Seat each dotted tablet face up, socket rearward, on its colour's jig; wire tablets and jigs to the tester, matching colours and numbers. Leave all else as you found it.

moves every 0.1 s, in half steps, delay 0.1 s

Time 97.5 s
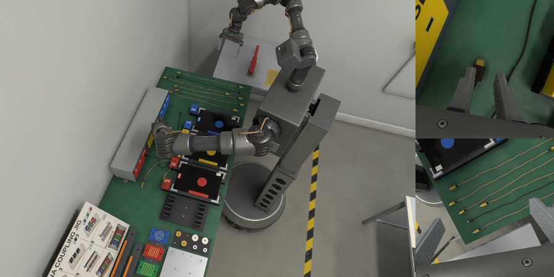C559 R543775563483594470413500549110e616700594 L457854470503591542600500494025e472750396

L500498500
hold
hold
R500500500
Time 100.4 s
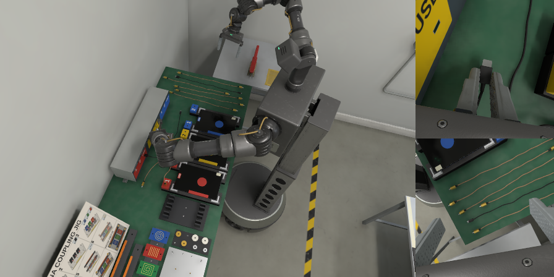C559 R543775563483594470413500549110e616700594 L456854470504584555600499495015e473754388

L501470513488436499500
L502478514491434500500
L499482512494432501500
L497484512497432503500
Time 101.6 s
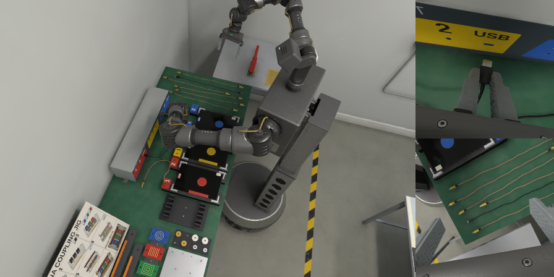C559 R543775563483594470413500549110e616699594 L452845478446583516530501595015e475757412

hold
L498500501
hold
L500500500
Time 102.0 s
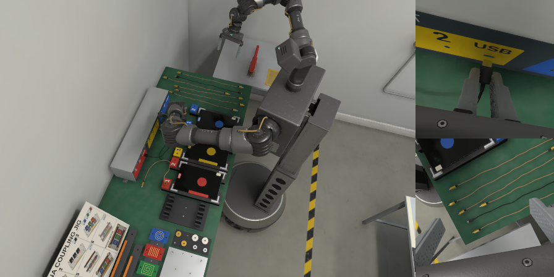C559 R543775563483594470413500549110e616699594 L448847479444582514525501597015e476758415

hold
L500500500499500494500
L498498501498500486500
L495496502497500484500
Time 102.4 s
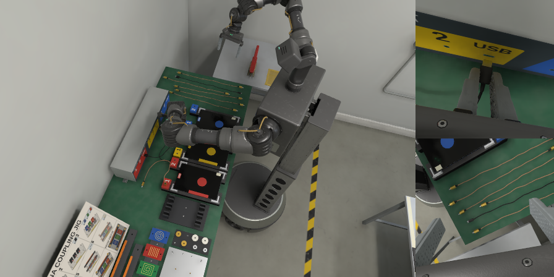C559 R543775563483594470413500549110e616699594 L448847479446583514525500597015e476758415

L493496503498500490500
L493500503
L488500503
L484500503
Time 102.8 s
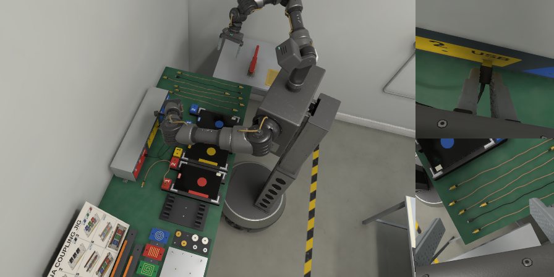C559 R543775563483594470413500549110e616699594 L447847479452587513526500597015e476757415

L474500505
L468500508
L466500508
L466500508
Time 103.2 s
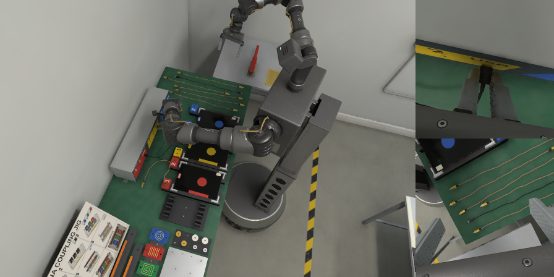C559 R544774563483594470413500549110e616699594 L445847480454588512526500597015e476757416

hold
L478500505
L490500502
L496500500
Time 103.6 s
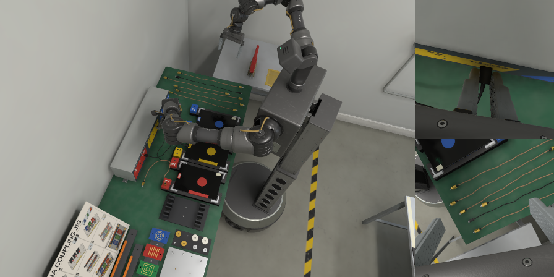C559 R544774563483594470413500549110e616699594 L445847480454588512526500597015e476757417

hold
L496498502
hold
L496498502
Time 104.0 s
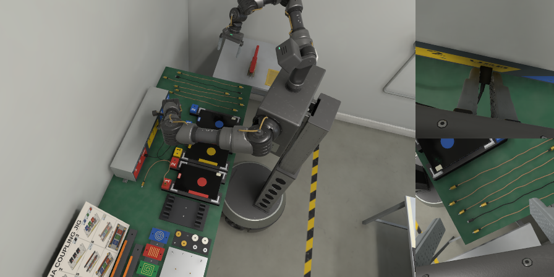C559 R543774563483594470413500549110e616699594 L445847480452587513526500597015e476757416

L500500500500500500500
hold
hold
hold
L500500500500500500510
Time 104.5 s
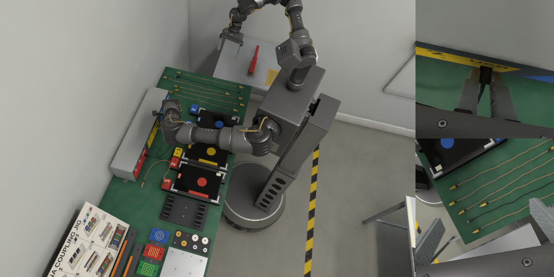C559 R543775563483594470413500549110e616699594 L445847480452587512526500597015e476757416

hold
hold
hold
hold
L508482499501500502500
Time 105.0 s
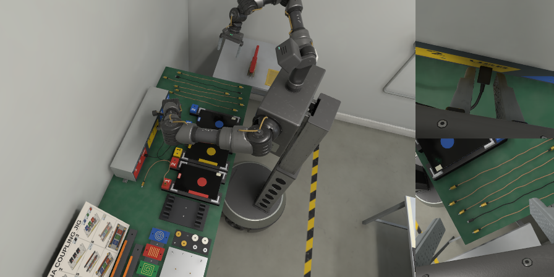C559 R543775563483594470413500549110e616699594 L445847480452587512526500597025e476757416

L520460496503498501496
L531444506510486493500
L539442520521470484500
L541458534529458476500
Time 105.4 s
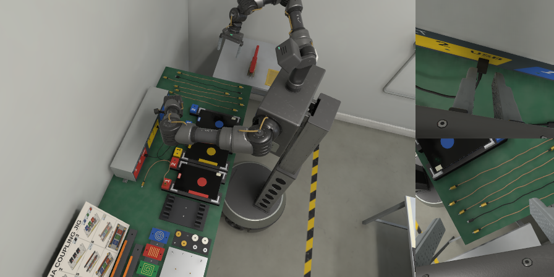C559 R543775563483594470413500549110e616699594 L449839480454588514519495598021e475754414

L538478540530452474500
L533496544529448472500
L532502547528448470500
L531508545526448471500
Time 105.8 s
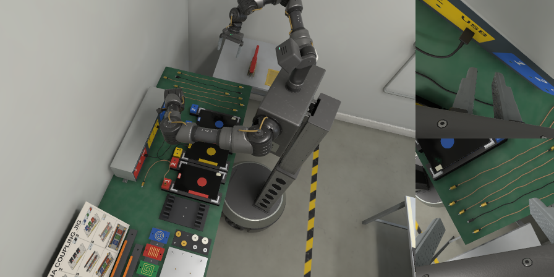C559 R543775563483594470413500549110e616699594 L457835489465592519482474595021e476755416

L533510544524450470500
L532514547523448468500
L532516547521448469500
L530520548518448468500
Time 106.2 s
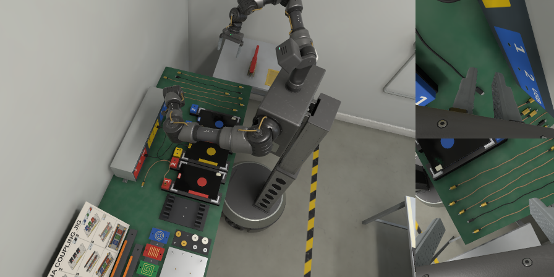C559 R543774563483594470413500549110e616699594 L463837498477594524444467576021e479760421

L530522548518448468500
L529526546516448467500
L529526546513448466500
L526530543511448466500
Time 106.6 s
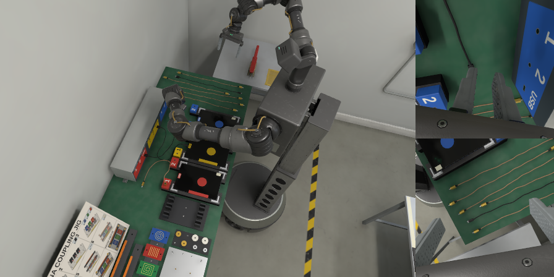C559 R543775563483594470413500549110e616699594 L469842508490595529414477545021e483767427

L527536541509450465500
L522540534507458471500
L518538527505468478500
L511526515503480488500
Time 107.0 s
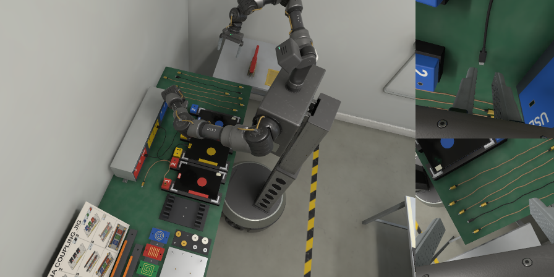C559 R543775563483594470413500549110e616699594 L474849516501594533401496514021e490772435

L505512506
hold
hold
L497520499
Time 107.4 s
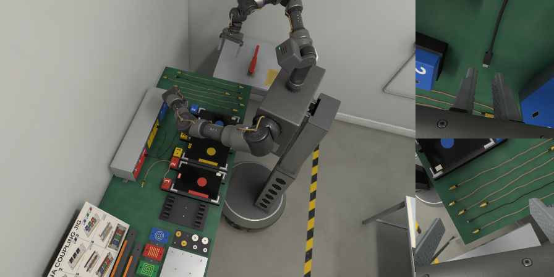C559 R543775563483594470413500549110e616699594 L475852517502594534400500508021e492774437

L496540500500502500500
L498548501
L498542501
L500526500
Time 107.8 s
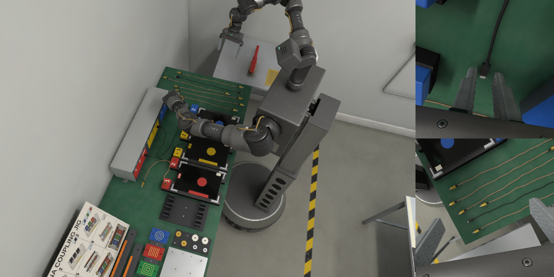C559 R543775563483594470413500549110e616699594 L475859518503594534400500509021e494776439

L500508500
hold
L499500498500500500479
L500500500
